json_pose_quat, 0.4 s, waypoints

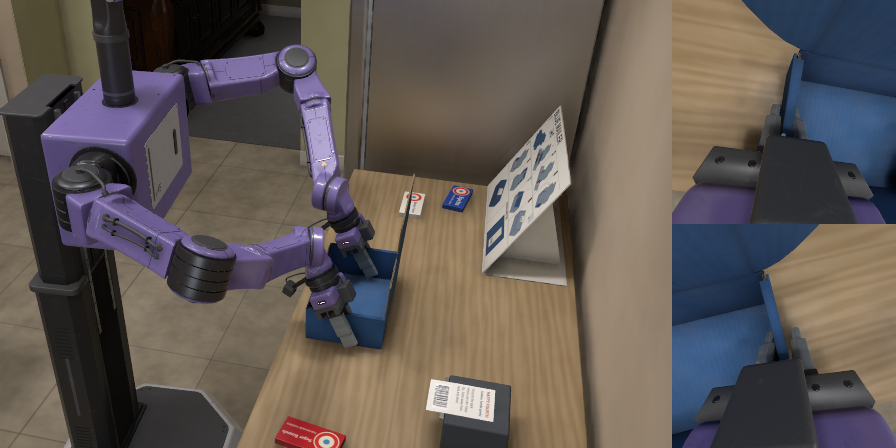R 535 -155 24, 47 -20 -86, -15 -98 14, 23. L 554 85 24, 48 -4 -88, -8 -100 0, 13. Base. Camera 623 -1311 1031, -9 84 -54, 99 13 3
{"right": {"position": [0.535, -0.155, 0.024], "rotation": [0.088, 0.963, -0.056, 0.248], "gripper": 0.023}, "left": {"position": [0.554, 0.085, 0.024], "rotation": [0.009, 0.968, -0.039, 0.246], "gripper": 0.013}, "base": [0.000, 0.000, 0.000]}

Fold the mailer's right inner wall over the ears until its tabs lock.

{"right": {"position": [0.525, -0.147, 0.058], "rotation": [0.057, 0.964, -0.044, 0.255], "gripper": 0.075}, "left": {"position": [0.543, 0.085, 0.059], "rotation": [0.008, 0.966, -0.035, 0.256], "gripper": 0.065}, "base": [0.000, 0.000, 0.001]}
